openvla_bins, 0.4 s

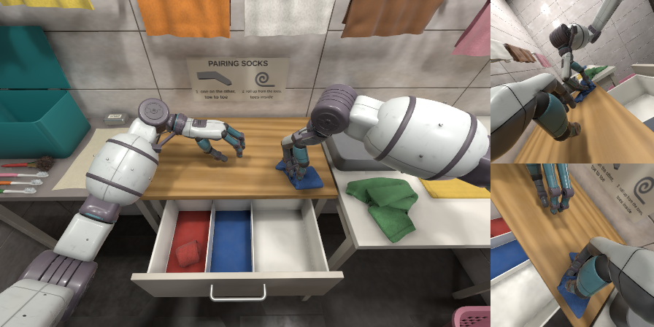R 159 28 682, 14 85 51, -41 -42 81, 7, tips 21 43 153, 30 70 155, 6 72 154. L -47 -29 713, 50 58 64, -86 34 37, 36, tips 21 -30 153, 30 -86 154, 6 -86 154. Base. Head 0 48. Camera 1409, 0 -67 -74

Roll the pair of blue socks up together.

128 129 131 161 114 136 9 128 128 128 128 128 128 128 128 128 128 128 128 128 128 128 77 128 128 128 128 128 128 128 128 128 128 128 128 128 128
